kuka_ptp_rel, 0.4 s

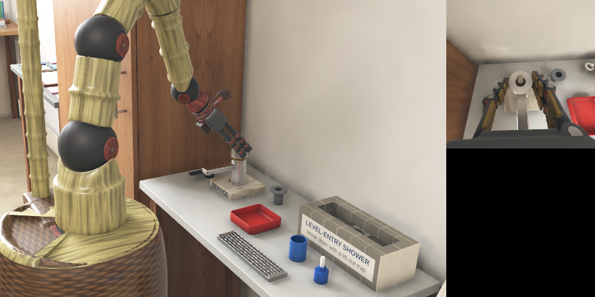R joints -35 17 23 112 -111 25 -40, 608 270 149, 68 -1 -74, -1 -100 0, 55. Torso joints 229. Base. Camera -379 -1190 810, 50 79 -36, 85 -53 3

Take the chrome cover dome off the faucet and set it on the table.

PTP_REL {A1 0.01, A2 -0.28, A3 -0.52, A4 0.39, A5 0.77, A6 -0.14, A7 -0.86}
GRIP(46.7)
